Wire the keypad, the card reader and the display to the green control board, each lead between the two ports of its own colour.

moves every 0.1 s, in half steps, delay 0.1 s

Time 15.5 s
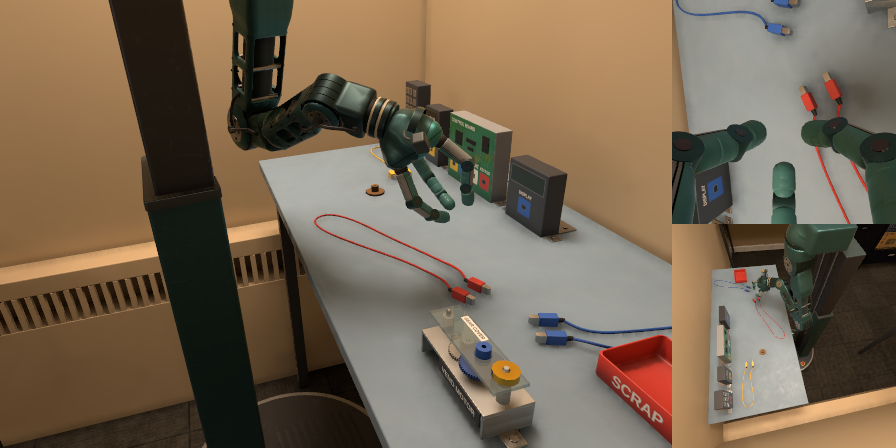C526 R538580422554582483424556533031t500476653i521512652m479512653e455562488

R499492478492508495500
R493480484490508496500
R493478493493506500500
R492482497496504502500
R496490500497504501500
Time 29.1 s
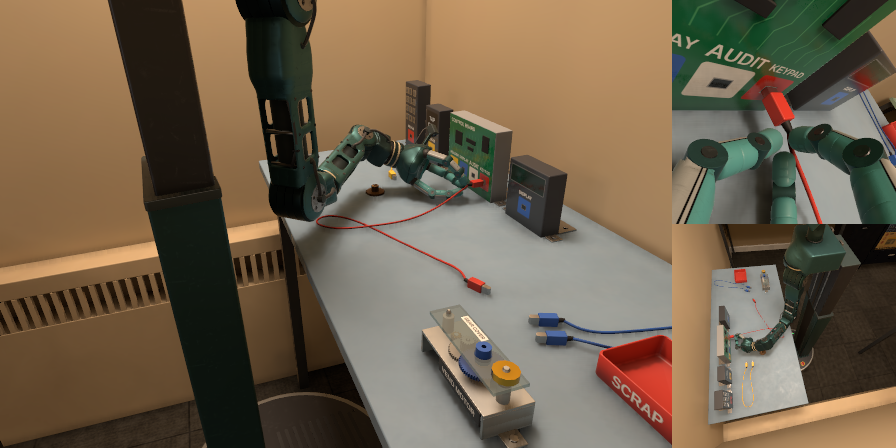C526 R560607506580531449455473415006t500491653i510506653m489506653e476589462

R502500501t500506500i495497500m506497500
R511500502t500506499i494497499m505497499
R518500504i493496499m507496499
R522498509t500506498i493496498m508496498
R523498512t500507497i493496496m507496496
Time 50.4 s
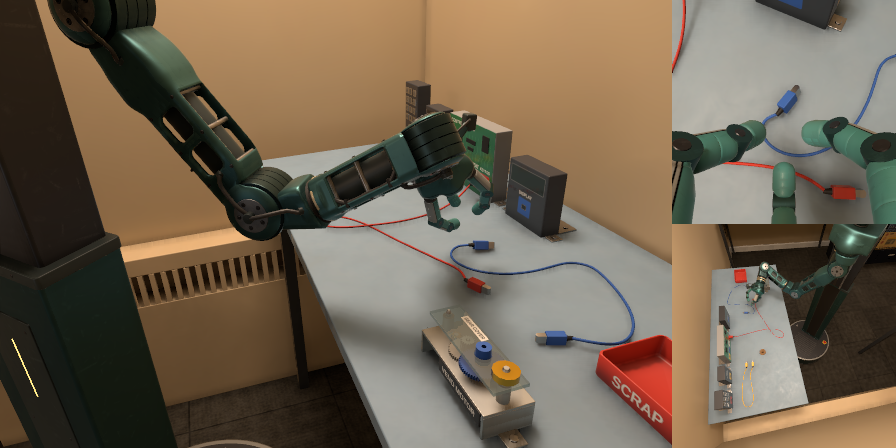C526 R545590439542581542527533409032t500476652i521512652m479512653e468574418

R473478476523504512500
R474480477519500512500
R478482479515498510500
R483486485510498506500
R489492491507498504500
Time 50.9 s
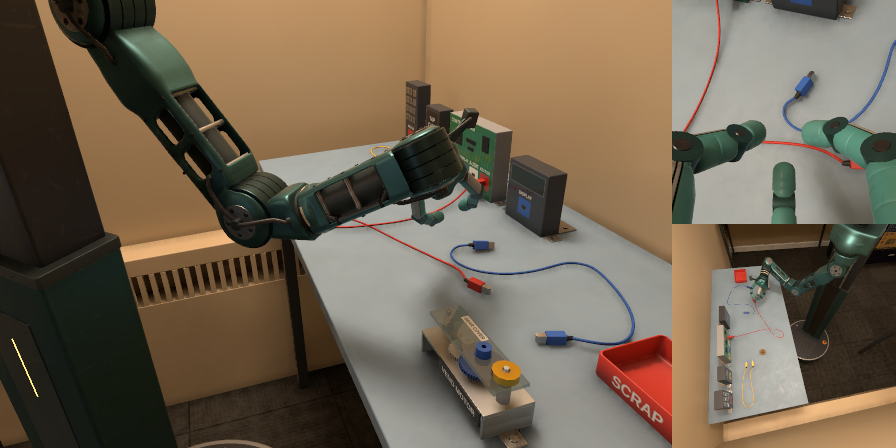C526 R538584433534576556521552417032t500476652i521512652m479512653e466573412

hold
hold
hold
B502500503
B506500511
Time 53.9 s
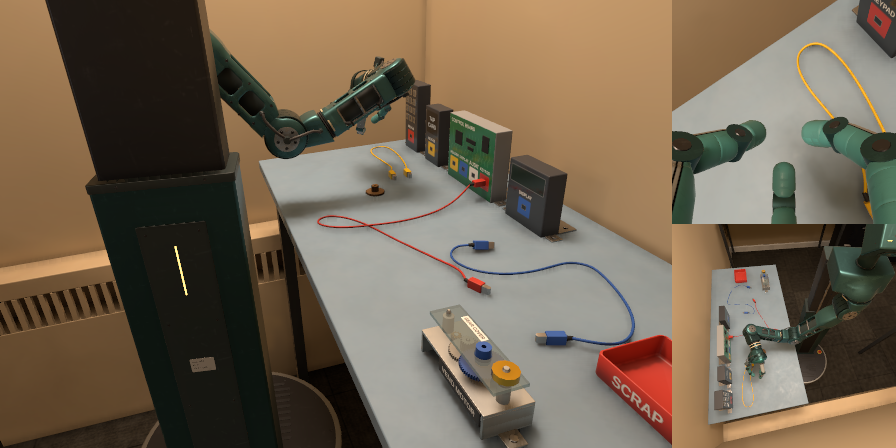C526 R515584565496575565563553443032t500476652i521512652m479512653e468573507

B517501421
R503500499500502500500 B518501414
B519500409
B520500406
B521500405
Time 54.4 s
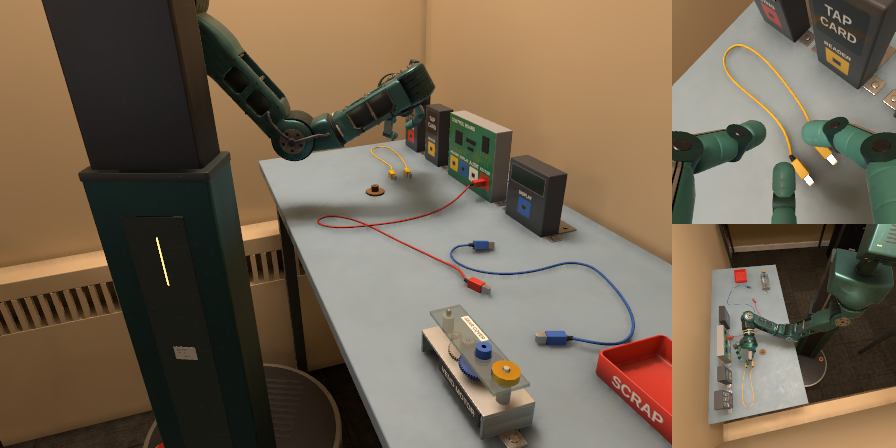C526 R535584545514575564544553428032t500476652i521512652m479512653e474573502

B520500406
B520500406
B519500410
B518500417
B516500423
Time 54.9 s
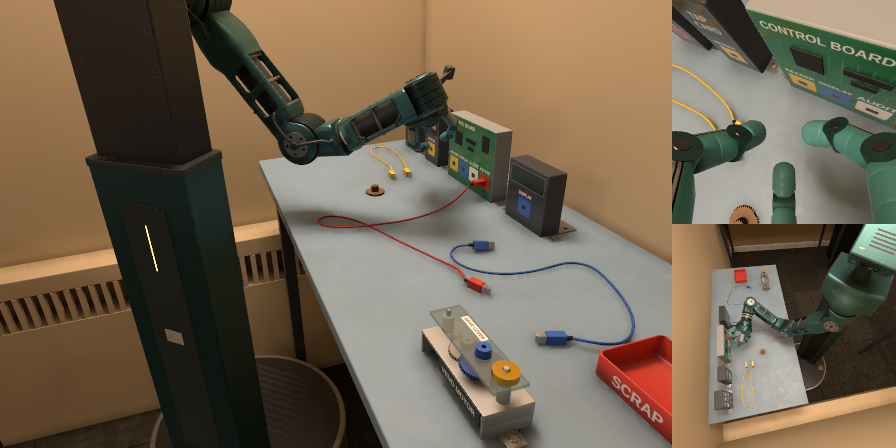C526 R549584521530575558524553419032t500476652i521512652m479512653e478573497

B515500432
B513500441
R499500502 B511500452
B508500464
B506501477
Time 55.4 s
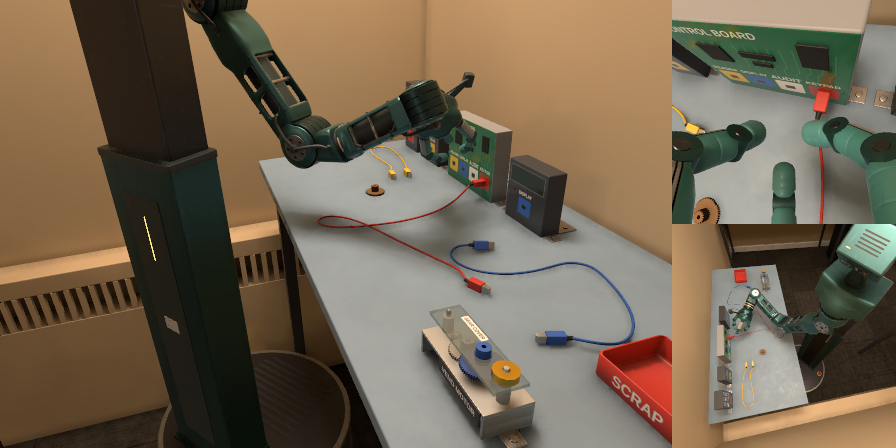C526 R555584501542575551507553416032t500476652i521512652m479512653e480573491

R499498502500498500500
hold
hold
hold
R500504488502506501500 B500500500
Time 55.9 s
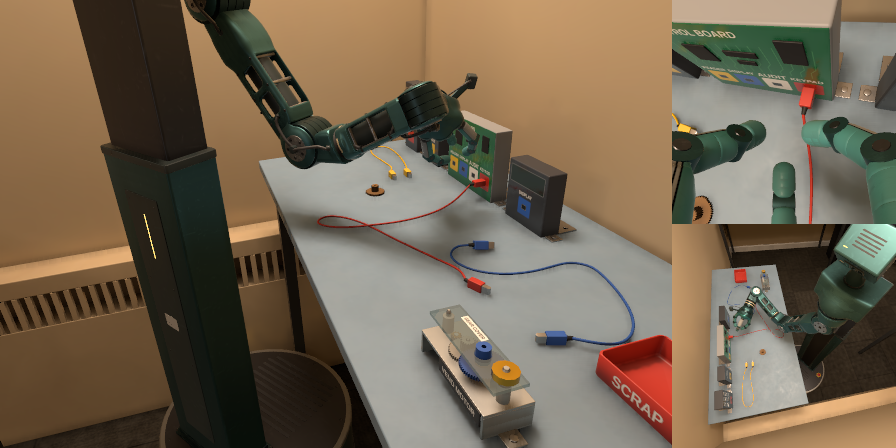C526 R555584499542575550506553415032t500476652i521512652m479512653e481573490

R500510474504514505500
R498516458506520509500
R498518450508524510500
R497522441510528511500
R496526434510532511500
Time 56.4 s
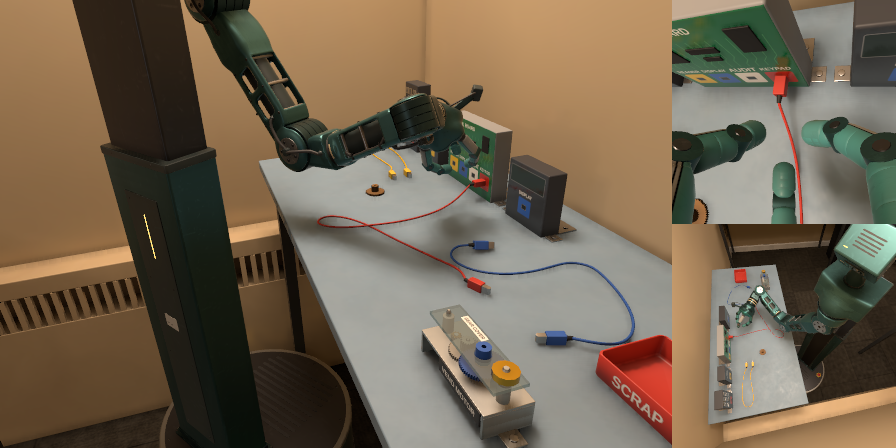C526 R554588488546575547487558420032t500476652i521512652m479512653e477574487

R495526429509532512500
R494526426510532514500
R494526426510532514500
R496526427509534512500
R495526429509534512500
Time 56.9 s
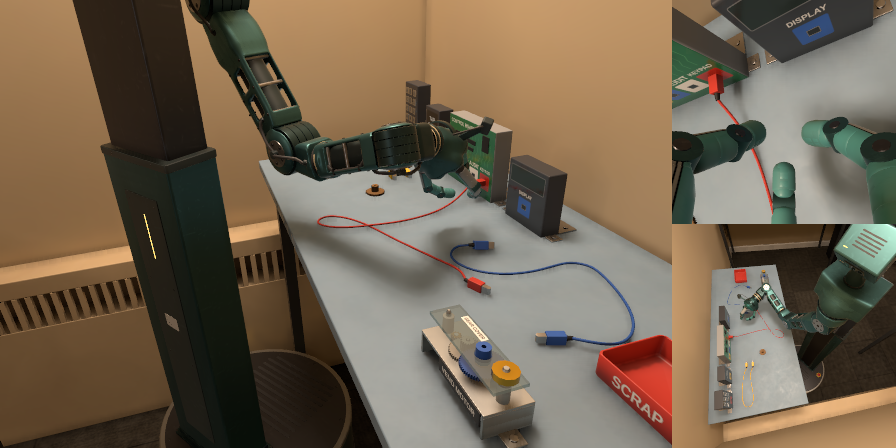C526 R553595468550577540458562434032t500476652i521512652m479512653e473573481

R494526430509532512500
R494524435509530512500
R495522440507528511500
R497520451506524509500
R497518460505520508500
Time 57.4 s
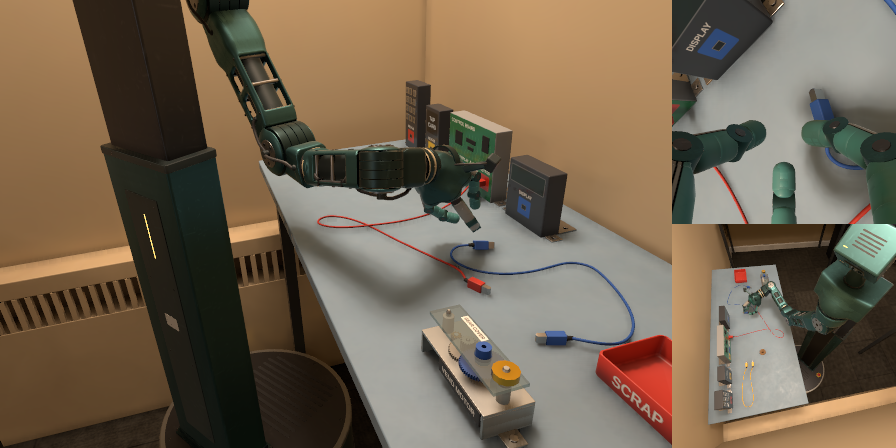C526 R552601452551579534437561453032t500476652i521512652m479512653e471571476

R496514472504514505500
R497508479501510503500
R499504490
R499502497
hold
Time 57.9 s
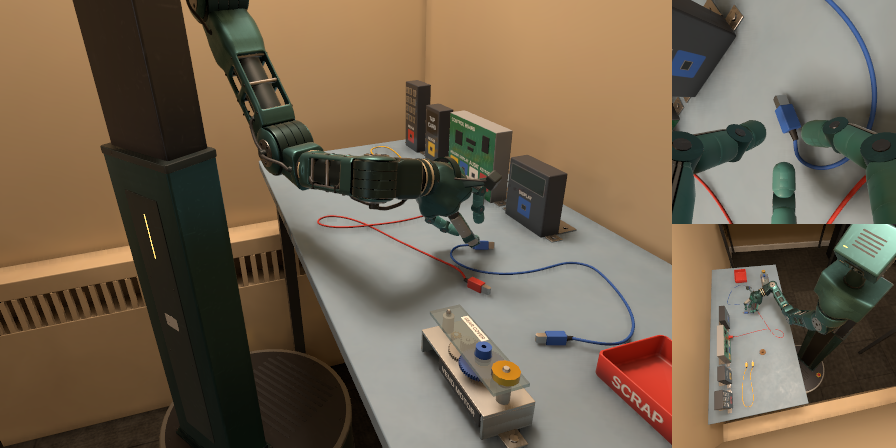C526 R551603447552580531432560459032t500476652i521512652m479512653e471571475

hold
R506502506494500499500t500502500i498499500m502499500
R511506512487500499500t500503499i497498499m504498498
R513508517484500499500t500502500i499499500m501499500
R511508516482502498500t500502499i498499499m503498499
R512508515482502498500t500504499i494497498m506496498
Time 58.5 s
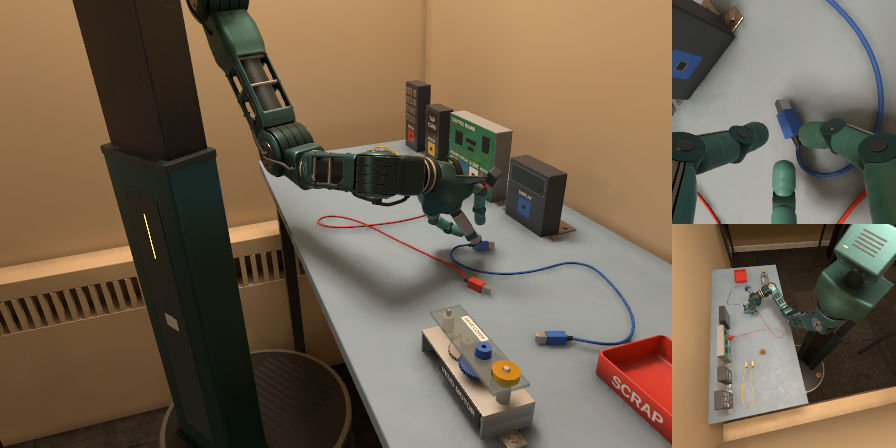C526 R553605449552582523432557453027t500478652i519511652m481511652e470574480

R511510512482502498500t500500501i500500501m499500501
R508516510487500499500
R507520504491500499500
R503520499t500499500m498501500
R501518498
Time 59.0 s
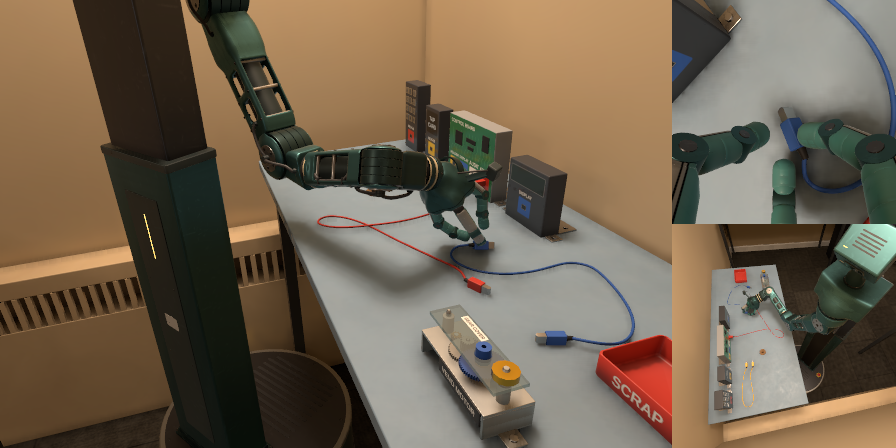C526 R556609451553584513432551447027t500478653i519511653m481511653e470576484

R499512497
hold
hold
Rt500503500i497498500m502499500
Rt500505500i495497500m504498500
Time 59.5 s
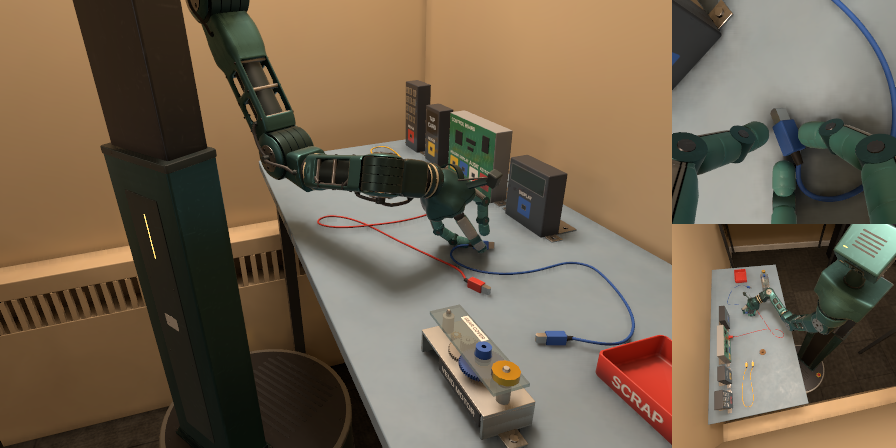C526 R556611451553584513432551447027t500478652i519511653m481511652e470576484

Rt500505500
Rt500505500i495497500m504498500
Rt500505500i495497500m504498500
Rt500505500i495497500m504498500
Rt500505500i499500499m500500499
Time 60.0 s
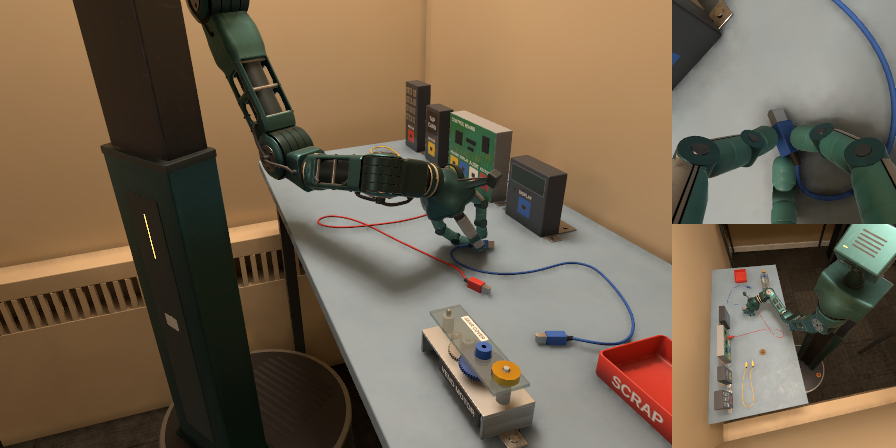C526 R556611451553584513432551447013t500487653i512507654m485509653e470576484

Rt500505500m500500499
Rt500505500
Rt500502499i494497498m505497499
Rt500504497i490494496m509495496
Ri491495496
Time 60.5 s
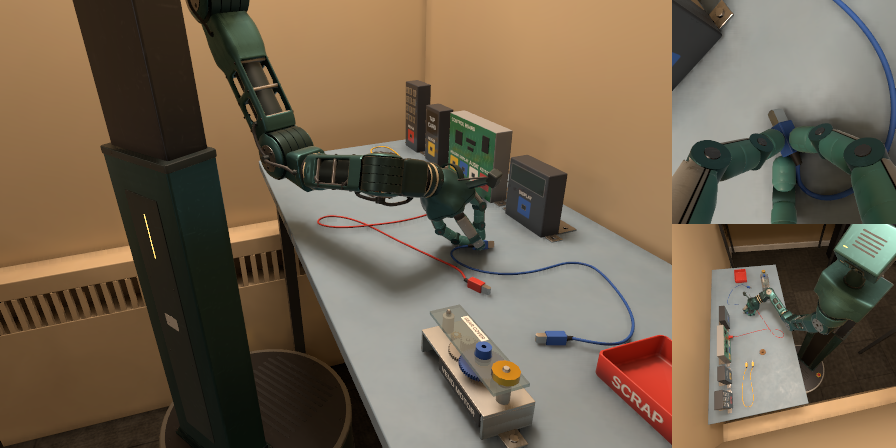C526 R556610451553584513432551447008t500492652i511506652m486508652e470576484

R500500500i492495496
R500494500
R500488500m507496497
R500476500
R500466500i496498498m504498498
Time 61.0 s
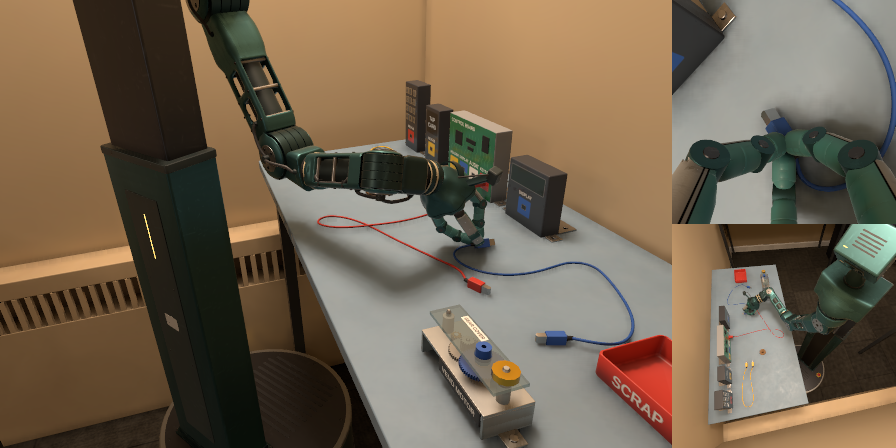C526 R556608451553584513432551448000t500494650i506503650m490506650e470576483

R500462500i497498499m503498499
R500468500t500502499i496498498m503498498
R502482501t500501502i499499502m500500502
Rm500500502
Rt500503501i497498501m501499502
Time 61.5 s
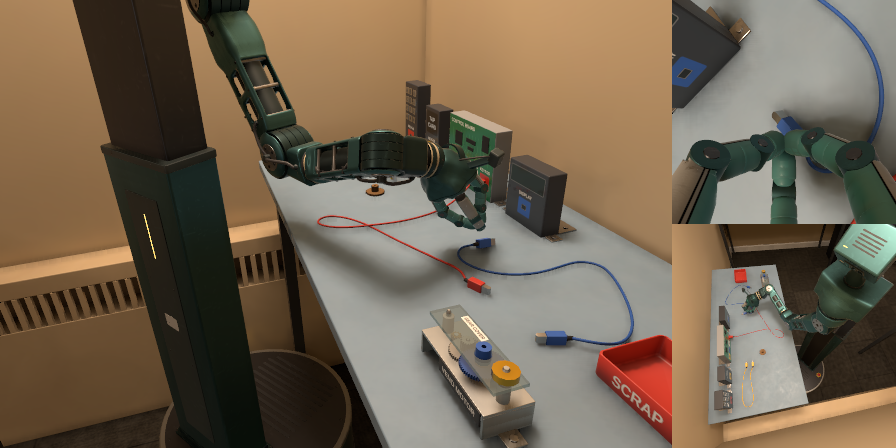C526 R556602451553584513432551447001t500492652i507504653m491505651e470575483

Rm503498500
Rm504497500
Rm505497500
Rt500506497i493496496m504497497
hold
Rm504498497
Ri493496496m505497497
Rt500501498i497498497m502499498
Rt500492499i506503498m495503499
Rt500485499i512507499m489506500
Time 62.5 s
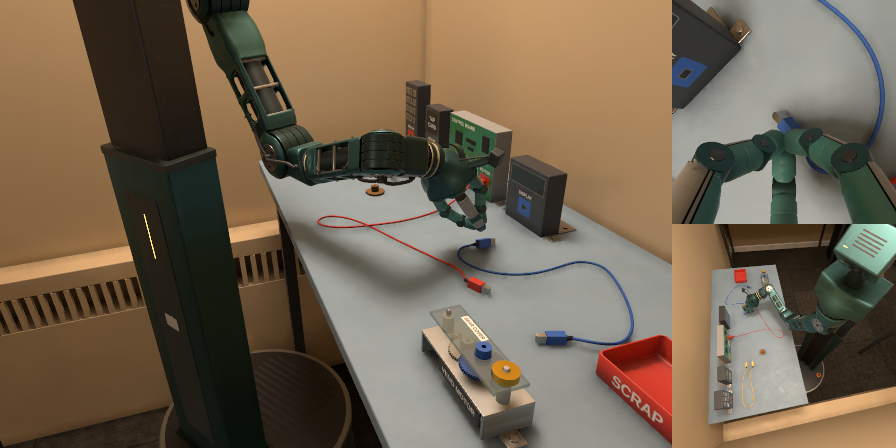C526 R556602451553584513432551447002t500491653i508504653m492505652e471575483

Ri512507500m489506501
hold
hold
hold
hold
R498500499502500501500
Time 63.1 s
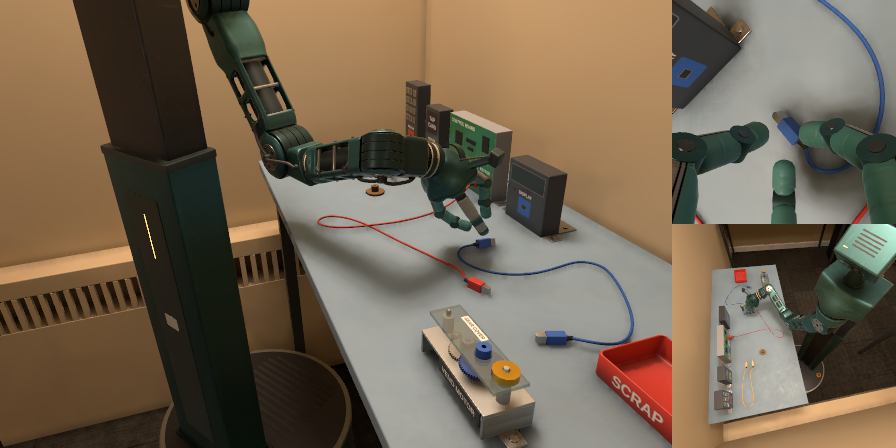C526 R556602451553584513432551447028t500478652i519511653m481511653e471575483

R497500498504500500500
R493500496507500500500
R488500493512500500500
R486502489516500501500
R484502488518500502500
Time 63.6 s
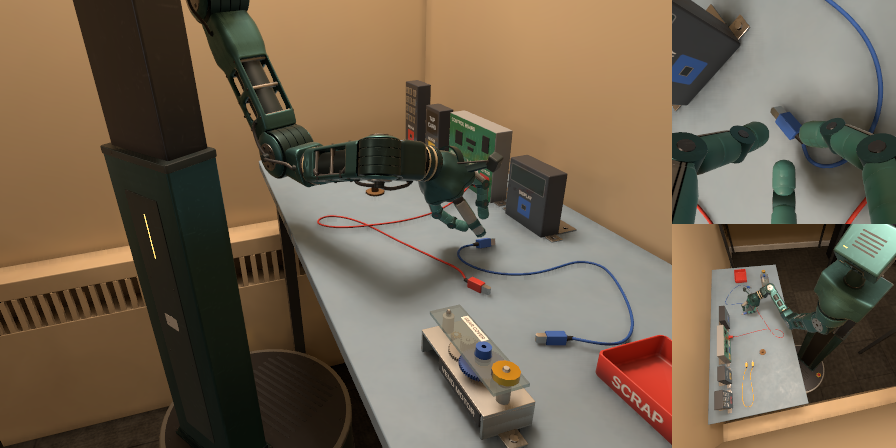C526 R554602450553583518432554451028t500478652i520511653m481511653e470574481

R485502490518500502500
R486502492516500501500
R490502494512500500500
R493502493506500501500
R497500498504500500500
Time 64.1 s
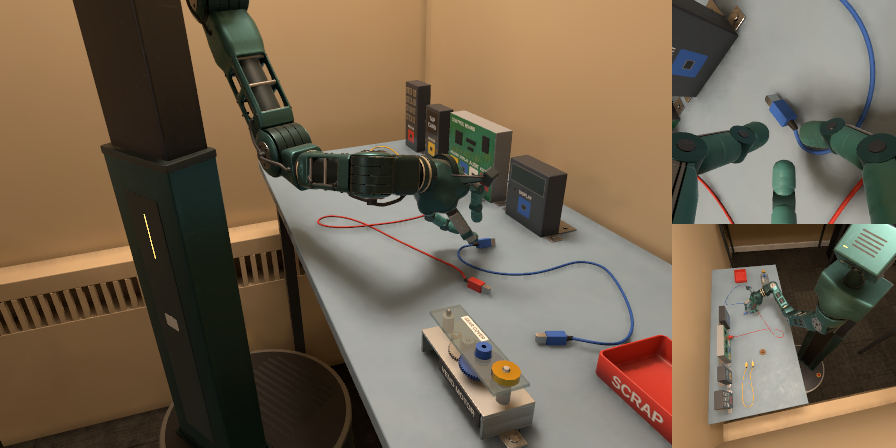C526 R551603447552580530431560459028t500478652i520511653m481511653e470572476

hold
hold
R505502503496496502500
R508504505492490502500
R511506509491486504500
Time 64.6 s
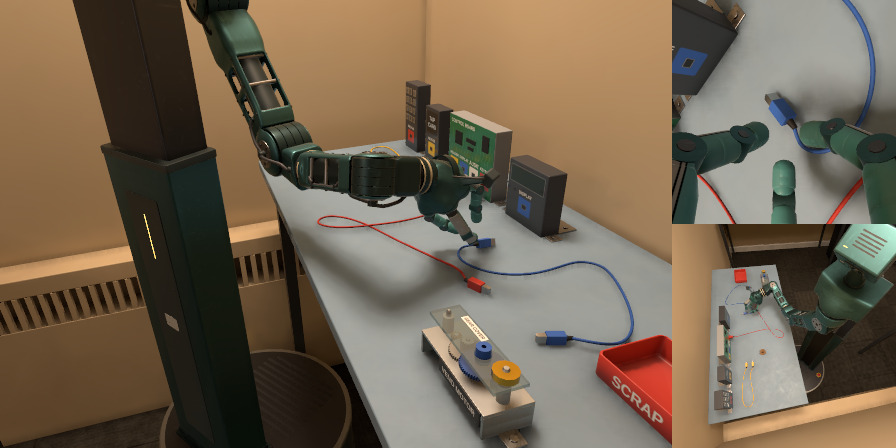C526 R551603448551581530432559457028t500478652i520511653m481511653e470571476

R511506509491484504500
R514506508489484503500
R514506508490486501500
R511506509492486502500
R511504509491484504500
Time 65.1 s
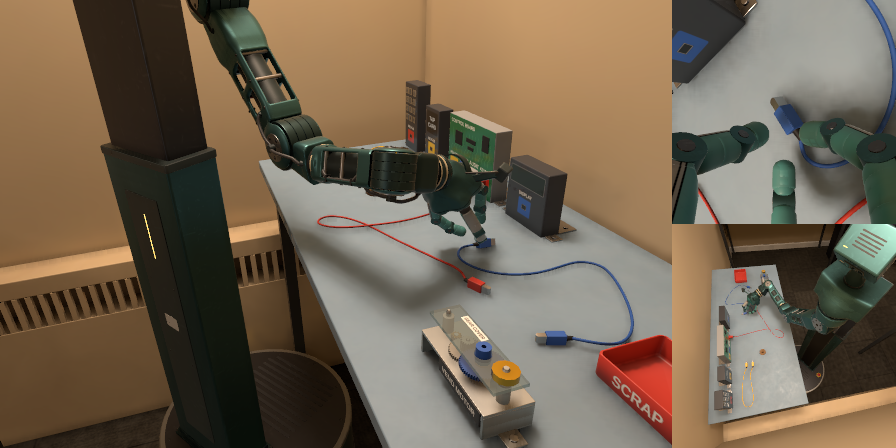C526 R554605450545584530438553442028t500478652i520511653m481511653e476567474

R511506509489484503500
R514506508490486501500
R512506507492486502500
R512506507491486504500
R507514504493490503500
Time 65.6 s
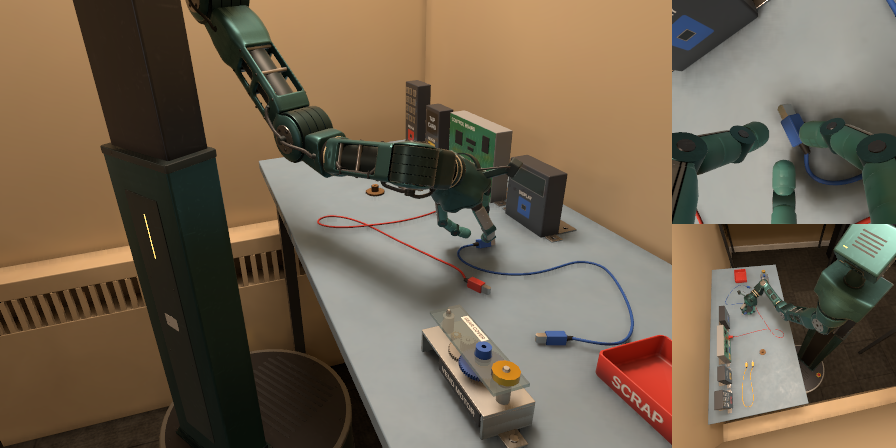C526 R557607452539588528445546430028t500478652i520511653m481511653e481563473

R504520500496494500500
R502520497
R499516497
R499508497
R498504499
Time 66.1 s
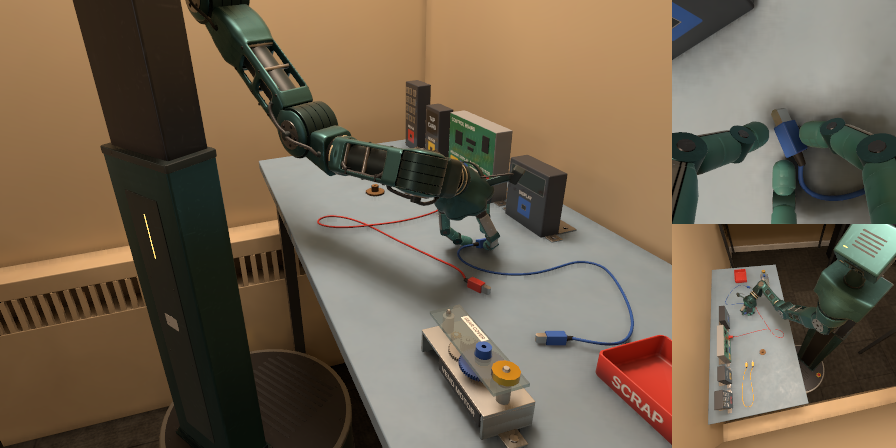C526 R558611452538589527447545428028t500478652i520511653m481511653e482562472

hold
Rt500502500i497498500m503498500
Rt500505500i495497500m505497500
hold
Rt500505500i495497499m505497499
Rt500505500i495497499m505497499
